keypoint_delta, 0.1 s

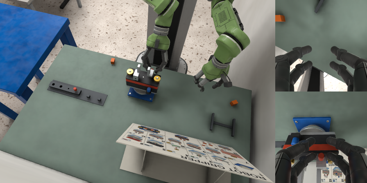R 64 688 496, -16 84 -52, 96 0 -29, 22, tips 19 -19 147, 18 19 147, -18 19 147, -18 -19 146. L 287 694 415, 0 100 0, -96 0 -26, 38, tips 18 27 147, 18 -27 146, -18 -27 147, -18 27 147. Base. Camera 1603, 0 88 48, 100 1 0

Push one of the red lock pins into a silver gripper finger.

R502494501499508514507508510t500500500i500501500m500500500r500500500 L500500500505500501496500498t500501499i500500500m500500500r500500500 B500500500
